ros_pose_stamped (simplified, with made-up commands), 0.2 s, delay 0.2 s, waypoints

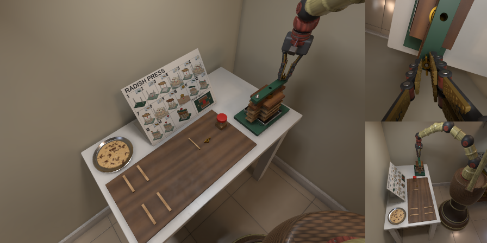R 750 -68 209, 1 0 -100, 51 86 0, 14. Camera 47 335 801, 62 6 -78, -1 -100 -8
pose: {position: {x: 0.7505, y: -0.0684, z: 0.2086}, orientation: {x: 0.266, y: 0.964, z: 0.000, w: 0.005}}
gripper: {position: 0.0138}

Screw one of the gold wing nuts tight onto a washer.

pose: {position: {x: 0.7513, y: -0.0663, z: 0.2078}, orientation: {x: 0.672, y: 0.740, z: 0.004, w: 0.001}}
gripper: {position: 0.0000}
